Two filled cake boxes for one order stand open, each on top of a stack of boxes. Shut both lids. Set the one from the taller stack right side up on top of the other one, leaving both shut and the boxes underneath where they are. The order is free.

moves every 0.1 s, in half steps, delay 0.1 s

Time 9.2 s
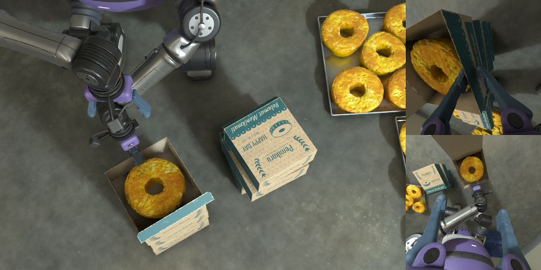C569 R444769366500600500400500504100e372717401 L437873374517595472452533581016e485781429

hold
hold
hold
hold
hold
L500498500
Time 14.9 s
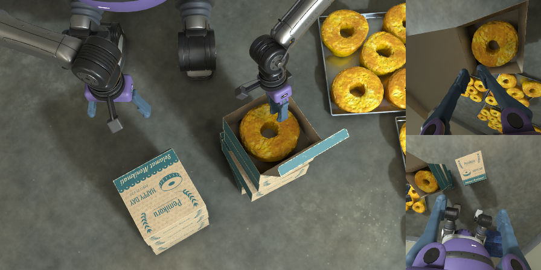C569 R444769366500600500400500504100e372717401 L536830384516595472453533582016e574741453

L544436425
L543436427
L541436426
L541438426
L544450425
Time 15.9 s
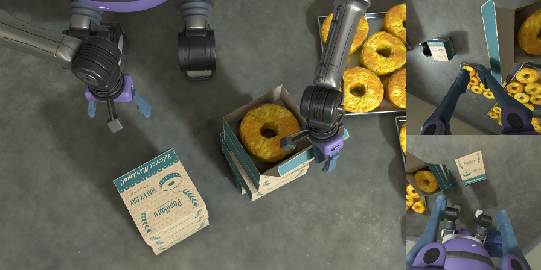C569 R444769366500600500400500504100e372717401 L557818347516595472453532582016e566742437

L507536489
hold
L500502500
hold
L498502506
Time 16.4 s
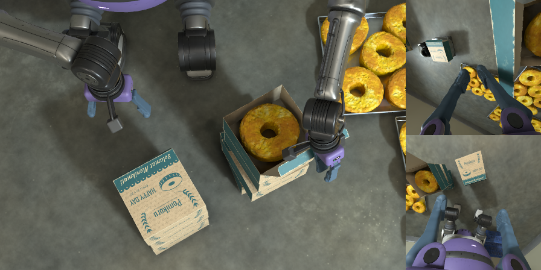C569 R444769366500600500400500504100e372717401 L558822345516595472453533582016e564744435

L487500523
L473500546
L458498569
L452498584
L448502589
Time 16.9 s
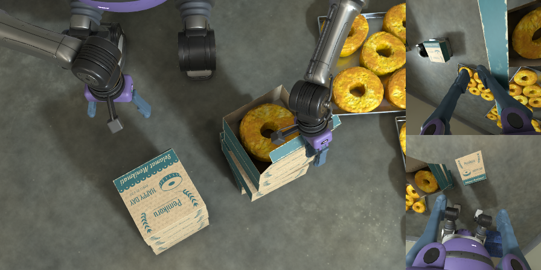C569 R444769366500600500400500504100e372717401 L549822360517594471453533582016e570742445

L448510589
L449520588
L449532586
L452544582
L456554577
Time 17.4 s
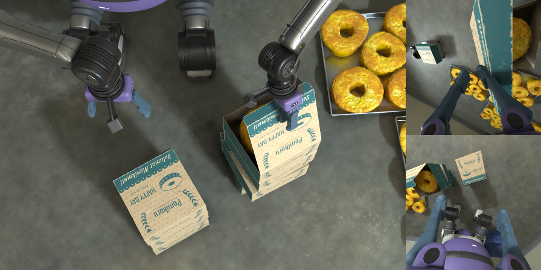C569 R444769366500600500400500504100e372717401 L535829384517594471453533582016e574741454

L458564569
L462574564e487532501
L469582554
L476586543
L481578530
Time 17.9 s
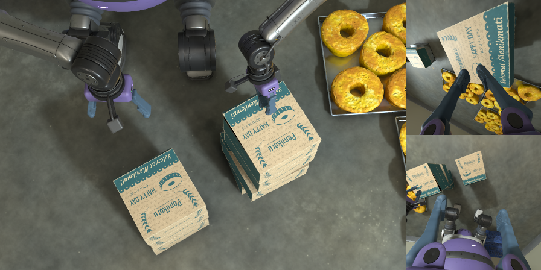C569 R444769366500600500400500504100e372717401 L526850400517594472453533582016e570752455

L488560520
L495532509
hold
L500500500
hold
L499496502500500500540
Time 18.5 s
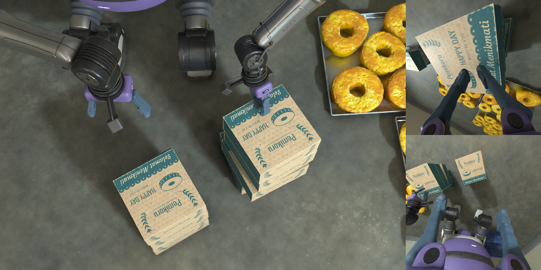C569 R444769366500600500400500504100e372717401 L524858403517594472453533582016e567757455

L495478509500500500540
L491456516500498500540
L485432523500498500540
L481418530500500500540
L480412534500502500540
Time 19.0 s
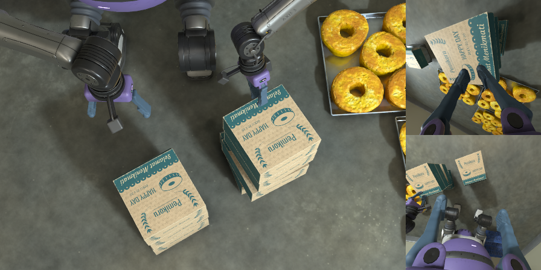C569 R444769366500600500400500504100e372717401 L521844408517594472452533581016e572750457

L481414532500500500540
L484428527502500501540
L488446522502500501540
L493470511500500500528
hold
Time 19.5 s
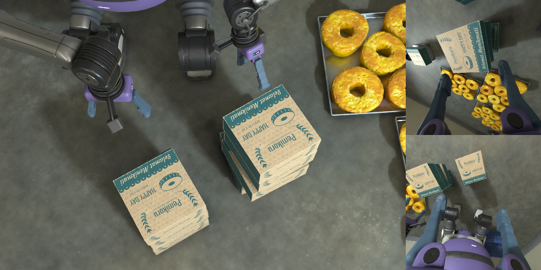C569 R444769366500600500400500504100e372717401 L517827415516595472452533582100e575742460

hold
hold
hold
hold
hold
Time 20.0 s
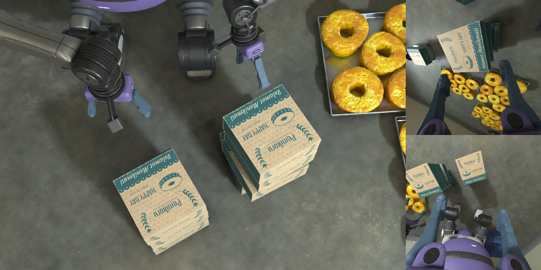C569 R444769366500600500400500504100e372717401 L517827415516595472452533582100e575742460

hold
hold
hold
hold
hold
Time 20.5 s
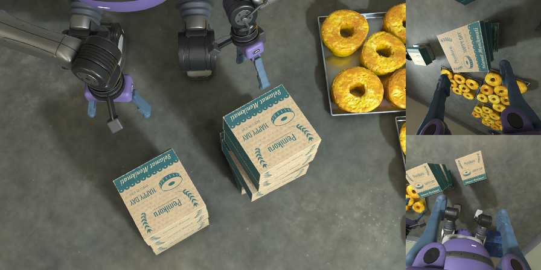C569 R444769366500600500400500504100e372717401 L517827415516595472452533582100e575742460

done
